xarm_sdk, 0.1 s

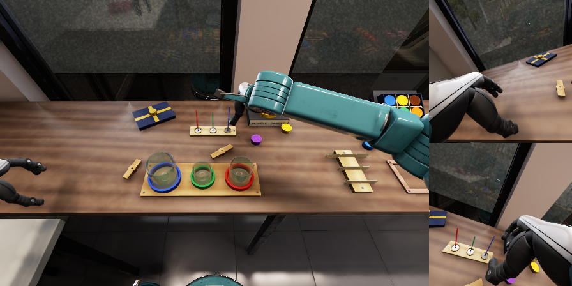R 569 -57 998, 17 30 -94, 96 -25 9, 30, tips 16 13 112, 17 73 108, 6 44 74. L 350 426 964, 24 -26 -94, -90 -41 -11, 73, tips 15 -3 124, 21 -91 126, 4 -91 125. Base. Head 0 51. Camera 132 0 1393, 63 0 -78, 0 -100 0
right.set_servo_cartesian([569.3, -56.7, 998.2, 174.2, -19.6, 77.4])
right.set_gripper_position(268)
right.move_thumb(16.3, 13.2, 111.5)
right.move_index(16.5, 73.2, 107.6)
right.move_middle(5.9, 43.8, 74.5)
left.set_servo_cartesian([350.2, 425.9, 963.6, -173.2, -19.7, -67.8])
left.set_gripper_position(649)
left.move_thumb(15.0, -2.6, 124.1)
left.move_index(21.4, -91.1, 125.6)
left.move_middle(3.7, -90.6, 125.0)
base.move(0.0, 0.0, 0.0)
head.move(0.0, 51.1)

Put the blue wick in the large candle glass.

right.set_servo_cartesian([589.1, -53.5, 1002.9, 174.3, -19.6, 75.4])
right.set_gripper_position(147)
right.move_thumb(17.2, 23.5, 106.5)
right.move_index(17.8, 65.4, 108.0)
right.move_middle(6.7, 43.7, 74.1)
left.set_servo_cartesian([350.2, 425.8, 963.6, -173.2, -19.7, -67.8])
left.set_gripper_position(654)
left.move_thumb(15.1, -2.1, 124.5)
left.move_index(21.3, -90.2, 124.8)
left.move_middle(3.7, -90.8, 125.0)
base.move(0.0, -0.2, 0.0)
